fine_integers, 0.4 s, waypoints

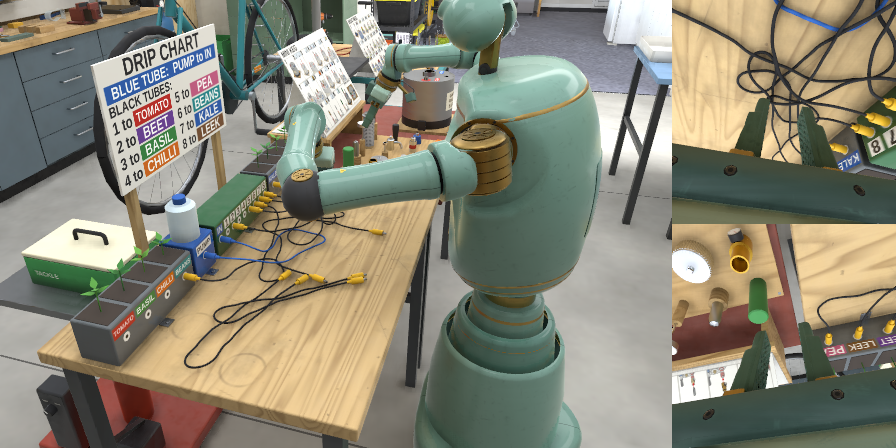R 456 -360 155, 42 1 -91, 0 100 1, 30. L 500 16 103, 6 -33 -94, 99 14 1, 30. Base. Camera 75 1173 692, 26 -83 -49, -96 -29 -2
45583,-36040,15536,74,27057,96,2968,49965,1648,10260,18834,21534,-3095,2968,0,0,0

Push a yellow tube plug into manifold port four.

45582,-36058,15528,75,27056,85,2968,42795,2188,9796,26405,13299,-4355,2968,0,3,1
